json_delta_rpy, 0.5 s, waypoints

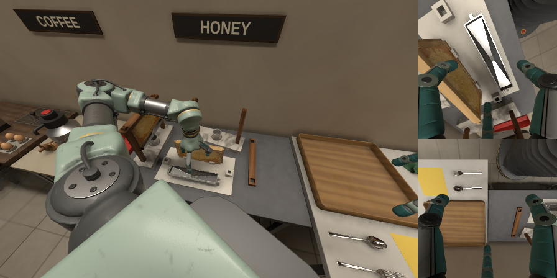R 450 -205 398, 0 0 -100, 0 100 0, 142, tips 0 -82 147, 71 41 147, -71 41 147. L 313 348 155, -5 -3 -100, -85 -53 5, 117, tips 0 67 147, 57 -34 146, -58 -33 147. Base. Head 41 47. Camera 84 53 677, 51 45 -73, 66 -75 0

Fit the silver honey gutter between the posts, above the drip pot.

{"right": {"position": {"x": 0.5, "y": 0.1, "z": -0.2}, "rotation": {"roll": 0.0, "pitch": 0.1, "yaw": 0.0}}, "left": {"position": {"x": -19.9, "y": -6.5, "z": -65.1}, "rotation": {"roll": -0.5, "pitch": 0.7, "yaw": -3.1}, "grip": 0.83, "thumb": {"thumb_x": 0.0, "thumb_y": 0.2, "thumb_z": 0.2}, "index": {"index_x": 0.3, "index_y": -0.3, "index_z": -0.1}, "middle": {"middle_x": -0.4, "middle_y": -0.1, "middle_z": -0.1}}, "base": {"forward": 0.1, "left": -0.1, "turn_left": 0.0}}
